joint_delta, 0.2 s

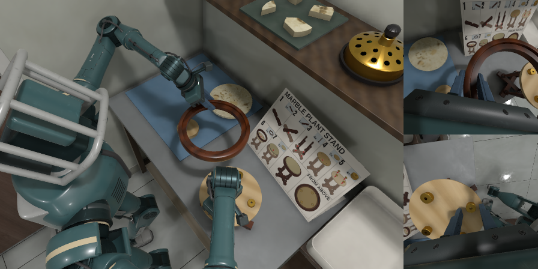R joints 118 45 -108 116 -72 84 130, 395 -172 243, -1 -1 -100, -90 -44 1, 38. L joints 115 57 -101 122 80 -69 -126, 485 182 301, 56 -17 -81, -26 -97 2, 28. Torso joints 402. Base. Camera 257 -426 1073, 17 53 -83, 95 -31 -1

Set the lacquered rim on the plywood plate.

R540494534469555557485500 L487411515486488507571472 B500500500
